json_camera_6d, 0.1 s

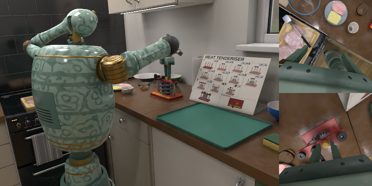R 176 -108 1469, 6 96 27, 30 24 -92, 31. L -379 -241 1536, 25 84 48, 78 12 -61, 110. Base. Camera 446, -6 -96 -27
{"right": {"position": [0.176, -0.108, 1.469], "rotation": [0.951, -0.139, 0.277, 0.304, 0.244, -0.921], "gripper": 0.031}, "left": {"position": [-0.379, -0.241, 1.536], "rotation": [0.575, -0.523, 0.629, 0.780, 0.120, -0.614], "gripper": 0.110}, "base": [0.000, 0.000, 0.000]}

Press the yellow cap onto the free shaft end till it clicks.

{"right": {"position": [0.175, -0.123, 1.463], "rotation": [0.951, -0.140, 0.277, 0.304, 0.246, -0.920], "gripper": 0.036}, "left": {"position": [-0.380, -0.240, 1.535], "rotation": [0.575, -0.523, 0.629, 0.780, 0.120, -0.614], "gripper": 0.110}, "base": [0.000, 0.000, 0.000]}
